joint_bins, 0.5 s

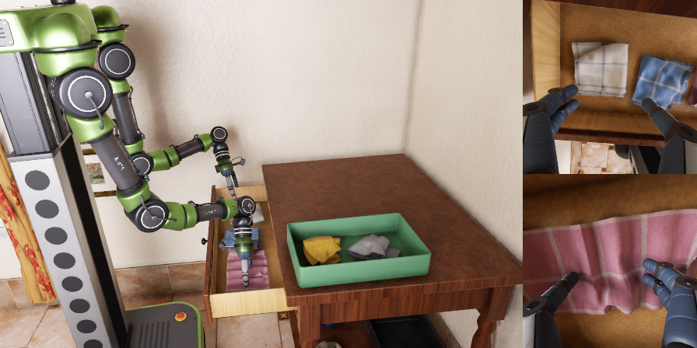R joints -28 8 67 -32 -100 -53, 438 -92 633, 0 1 -100, 13 99 1, 89, tips 0 -53 146, 12 53 146, -12 54 146. L joints 23 -5 104 42 -106 67, 443 286 762, 21 -2 -98, -8 -100 0, 90, tips 0 54 146, 12 -53 147, -12 -52 147. Torso joints 601. Base. Camera 363 -1187 1542, 12 89 -43, 99 -16 -5

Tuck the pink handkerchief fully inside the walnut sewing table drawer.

128 128 128 128 128 128 44 128 148 124 128 110 126 128 110 126 128 128 128 128 128 128 181 128 128 128 128 128 128 128 128 128 128 128 128 128
